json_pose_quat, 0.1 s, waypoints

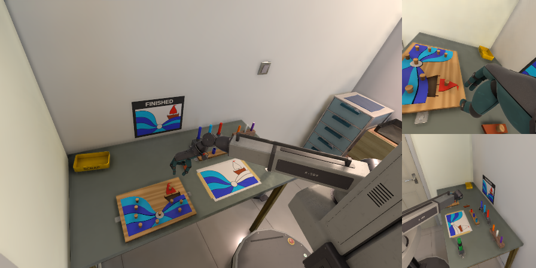R 377 651 71, -27 15 -95, 25 96 8, 30, tips 15 25 122, 23 70 123, 6 70 123, -9 31 79, -18 32 71. Base. Camera -262 767 851, 75 -23 -62, -18 -97 14
{"arm": {"position": [0.377, 0.651, 0.071], "rotation": [0.145, -0.119, -0.980, -0.059], "gripper": 0.030, "thumb": [0.015, 0.025, 0.122], "index": [0.023, 0.070, 0.123], "middle": [0.006, 0.070, 0.123], "ring": [-0.009, 0.031, 0.079], "little": [-0.018, 0.032, 0.071]}, "base": [0.000, 0.000, 0.000]}

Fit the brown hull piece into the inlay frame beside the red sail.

{"arm": {"position": [0.443, 0.617, 0.071], "rotation": [0.130, -0.102, -0.986, -0.030], "gripper": 0.029, "index": [0.023, 0.071, 0.123], "ring": [-0.009, 0.031, 0.077], "little": [-0.018, 0.032, 0.070]}}
